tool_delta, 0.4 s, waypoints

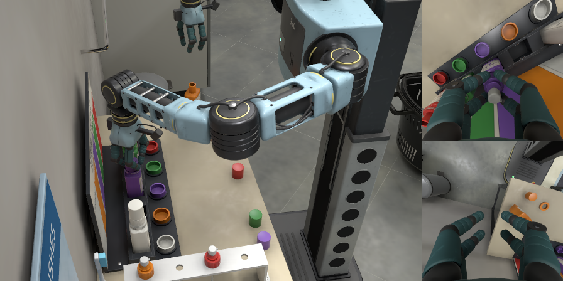R -58 790 1357, 0 100 0, 44 0 -90, 28, tips 19 -22 131, 19 22 131, -19 22 131, -19 -22 131. L -196 855 898, 0 100 0, -37 0 -93, 4, tips 21 9 129, 19 -11 130, -19 -7 128, -19 8 130. Base. Camera 1789, 0 66 75, 100 0 0

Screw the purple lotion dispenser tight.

R500500500500499501499t500501499i500500500m500500500r500499500 L500500501500500497557t497533501i500475501m500471503r500535500 B500500500
